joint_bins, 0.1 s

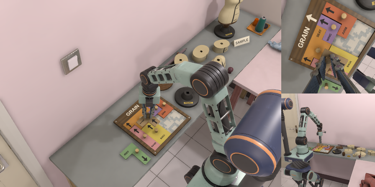R joints -5 20 -13 115 6 46 39, 453 -45 104, 1 1 -100, -77 -64 -1, 16. Torso joints 280. Base. Camera -40 602 1284, 40 -48 -78, -76 -65 0

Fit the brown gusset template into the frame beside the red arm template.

137 127 126 132 129 125 116 0 128 128 128 128
